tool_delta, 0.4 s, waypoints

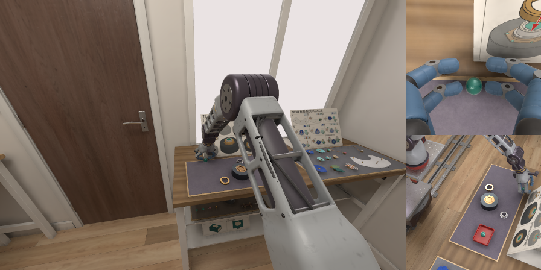R 13 503 737, -9 91 41, 98 0 21, 32, tips 18 -24 131, 18 24 131, -18 24 131, -18 -24 131. Camera 1332, 0 43 90, 100 0 0

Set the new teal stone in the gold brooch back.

R497500507500500500488t500506500i500493500m500493500r500507500
